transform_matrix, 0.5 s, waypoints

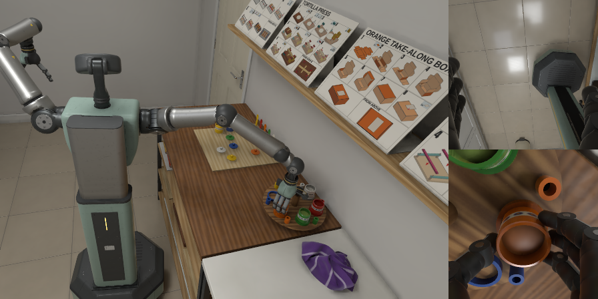R -261 -803 83, -2 1 -100, -71 70 3, 48, tips 0 -33 145, 23 25 147, 0 33 146, -23 21 146. L 489 412 319, 0 0 -100, 0 -100 0, 126, tips 0 76 145, 23 -74 147, 0 -74 147, -23 -74 147. Base. Camera -1219 -259 1104, 79 -19 -58, -15 -98 12
right matrix: -0.700 -0.714 -0.024 -0.261 -0.714 0.700 0.012 -0.803 0.009 0.026 -1.000 0.083; gripper: 0.048; thumb: 0.000 -0.033 0.145; index: 0.023 0.025 0.147; middle: 0.000 0.033 0.146; ring: -0.023 0.021 0.146
left matrix: 1.000 0.000 -0.002 0.489 0.000 -1.000 0.000 0.412 -0.002 0.000 -1.000 0.319; gripper: 0.126; thumb: 0.000 0.076 0.145; index: 0.023 -0.074 0.147; middle: 0.000 -0.074 0.147; ring: -0.023 -0.074 0.147
base: 0.000 0.000 0.000

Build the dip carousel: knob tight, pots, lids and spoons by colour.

right matrix: -0.701 -0.712 -0.030 -0.262 -0.713 0.701 0.011 -0.803 0.013 0.029 -1.000 0.088; gripper: 0.051; thumb: 0.000 -0.034 0.145; index: 0.023 0.027 0.147; middle: 0.000 0.035 0.146; ring: -0.023 0.023 0.146
left matrix: 1.000 0.000 -0.001 0.489 0.000 -1.000 0.000 0.412 -0.001 0.000 -1.000 0.319
base: 0.000 0.000 0.001
